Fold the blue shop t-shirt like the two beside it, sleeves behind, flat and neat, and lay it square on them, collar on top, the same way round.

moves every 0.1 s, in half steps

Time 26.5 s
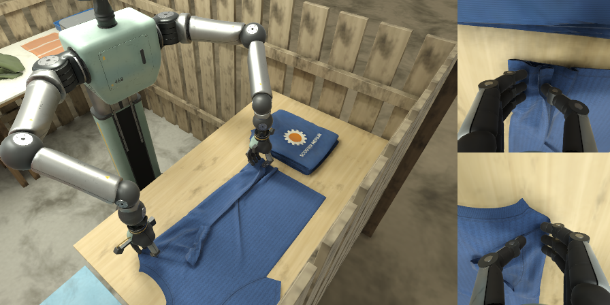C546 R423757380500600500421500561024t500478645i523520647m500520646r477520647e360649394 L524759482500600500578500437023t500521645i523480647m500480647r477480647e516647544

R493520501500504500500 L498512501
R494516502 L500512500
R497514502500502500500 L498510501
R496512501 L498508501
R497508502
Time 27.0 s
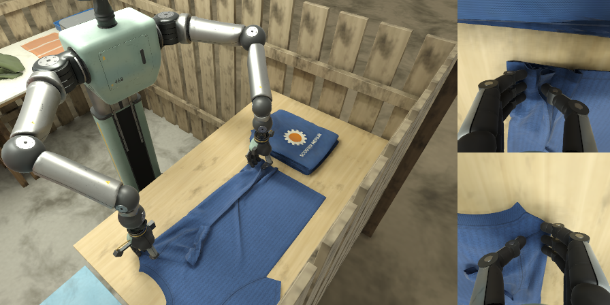C546 R422761379500600500422500563024t500478645i523520647m500520646r477520646e360652394 L524762482500600500578500437023t500521645i523480647m500480647r477480647e515649543

R497506502 L498504501
hold
Rm500501501
hold
Rr500503501
Li500500499m500499499
Rm500502501r500504501 L497502502
R497504500 Lt500501501
R496504498 L494502505i500499500
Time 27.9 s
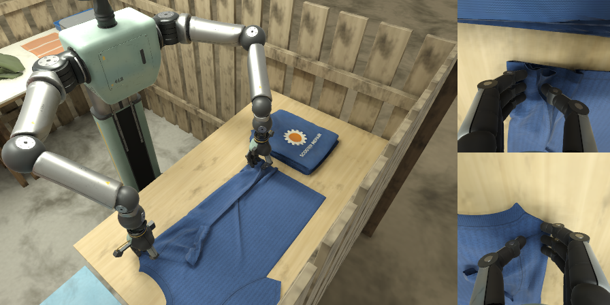C546 R422762379500600501422500563024t500478645i523520647m500519646r477519646e360652394 L524762482500600500578500437024t500522645i523480646m500480646r477480646e515649543

R495504497m500502501r500504502 L492502506m500500501
R492504496 L492504509
R492504496m500502501 L490504510i500500501
R491504495 L489504511
R492504493 L487504513t500499500
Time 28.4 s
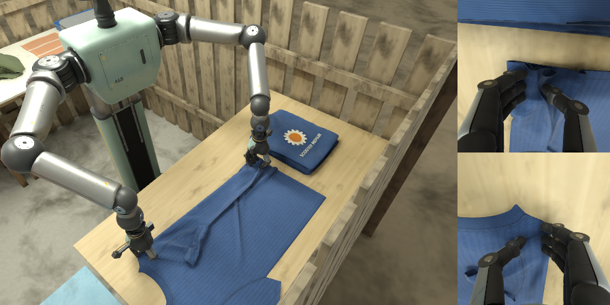C546 R421762379500600501422500563024t500478645i523520647m500520647r477520647e359652394 L522762483500600500578500437025t500523645i523480646m500480647r477480646e516649545

R491504492r500503501 L487504513r500499501e500492503
R491504492 L485504514e502496503
R491504492 L485504514t500498499i500499500
R489504493 L485504514
R489504493r500502500 L487504513r500499500
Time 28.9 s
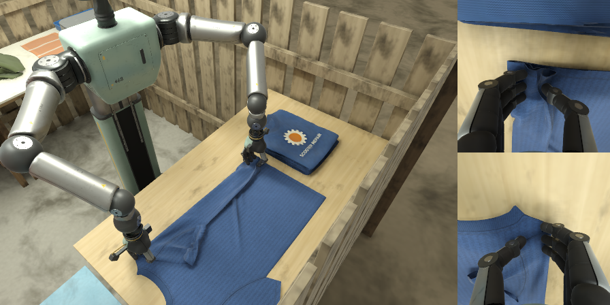C546 R419762376500600501422499563025t500478645i523520647m500520647r477521647e358652394 L519762486500600500578500437024t500522645i523480647m500480647r477480647e516648548

R492504493 L487504513
R492504493 L487502513
R492504493 L489502511
R492504493m500501500 L490504510i500499500m500499500
R492504496r500501500 L493504508
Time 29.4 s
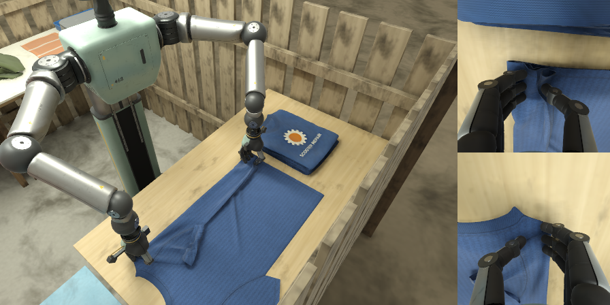C546 R418762375500600501422499563025t500478645i523520647m500520647r477521647e358652394 L516762488500600500578500437024t500522645i523480646m500480647r477480647e517648550

R493504498 L495504507
L495502507
Rr500501501 Lr500498500
Rm500501501r500500501
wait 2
R494504499 L498504504t500499500
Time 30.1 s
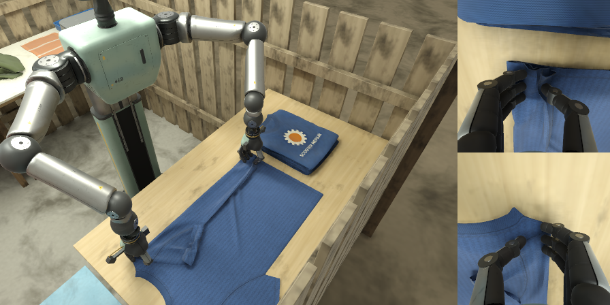C546 R418762374500600501422499563024t500478645i523520647m500520647r477520647e357652394 L516762489500600500578500437024t500522645i523480646m500480647r477479646e517648550

L497504505
R492504503 L493502508
R489504506 L492502509r500500501
R486504508 L490504510
R486504511 L487504513t500500501
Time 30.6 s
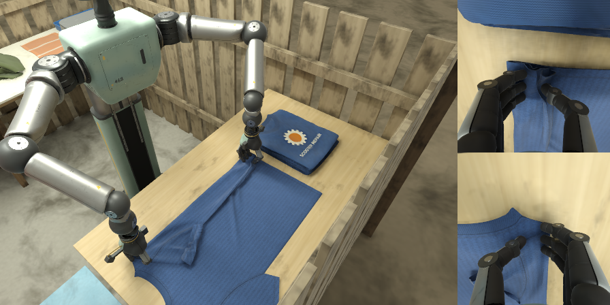C546 R416762375500600501422500563023t500478645i523520647m500519646r477519647e356652394 L514762490500600500578500437024t500521645i523480646m500480647r477480647e517648551

R484504512m500503501 L485504514i500499501
R483504514r500503501 L484504515r500499500
R480504513 L482504516t500499500
R480504516m500504501 L481504518
R478504517 L480504520
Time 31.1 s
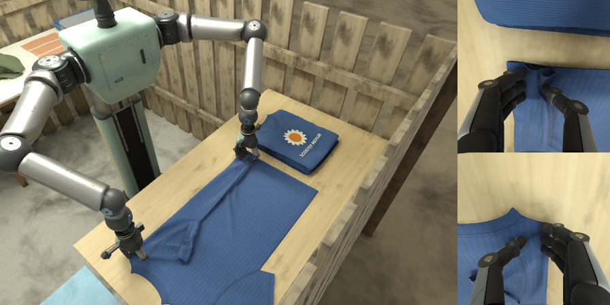C546 R412762378500600500422500563023t500478645i523520647m500519646r477519647e351651394 L510762493500600500578499437025t500522645i523480647m500480647r477480647e517648554

R478504517r500504501 L479504522
R476504518m500504501 L479504522
R476504518m500504501e478496502 L478504520t500498499
R475504520m500504501e478494502 L476504521
R475504520e478496502 L476504521i500500499
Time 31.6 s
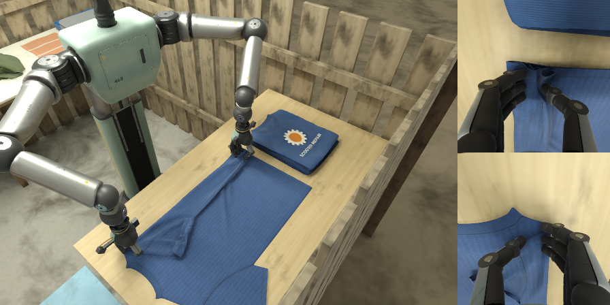C546 R407762383500600500422500563024t500478645i523520647m500520646r477520647e345650394 L505762497500600500578500437024t500521645i523480647m500480647r477480647e518648557

R475504520e478498502 L479504522r500499500
R475504520 L477504523
R476504518 L477504523i500499500m500501500e502496509
R476504518r500504500 L478504520m500500501
R476504518 L479504519i500499501m500500501
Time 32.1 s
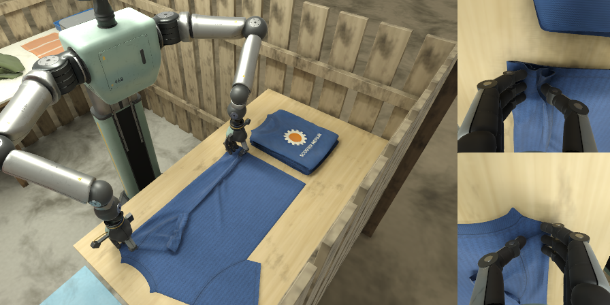C546 R401762387500600500422500563025t500478645i523520647m500520646r477520646e340650394 L499762502500600500578500437023t500521645i523480646m500480647r477480646e518648560

R478504517r500504501 L479504519t500500501m500499500
R478502517 L480504520t500501500
R478502517 L480504520
R481504515r500502501 L482504519
R483504514 L482504516t500499500
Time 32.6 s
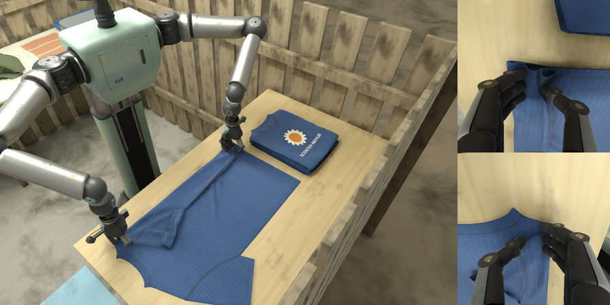C546 R397762391500600500422500563025t500478645i523520647m500521647r477521646e334650395 L495762506500600500578500437025t500522645i523480647m500480646r477480646e518649563

R483504514 L485504514
R484504512r500502501 L487504513
R486504508 L488504514
R489504509 L491504512
R491504507r500502501 L495504509
